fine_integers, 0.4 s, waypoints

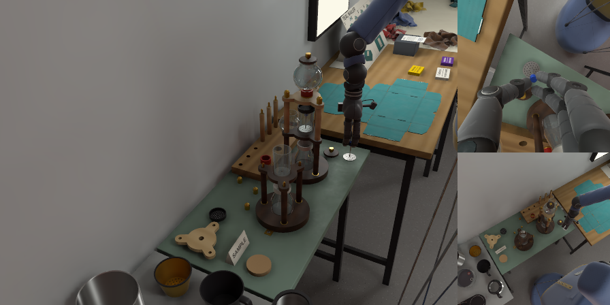R 506 -382 40, -3 7 -100, -40 91 7, 2, tips 0 -15 176, 15 13 178, -15 6 176. Base. Camera 163 998 946, 44 -70 -56, -87 -50 -7
50626,-38171,3967,6373,-30581,-1132,205,0,-1489,17563,1517,1299,17801,-1517,633,17620,0,0,0

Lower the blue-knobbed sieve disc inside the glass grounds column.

50595,-38193,4786,6373,-30582,-1131,0,0,-946,17368,1517,628,17569,-1517,548,17583,0,0,-2
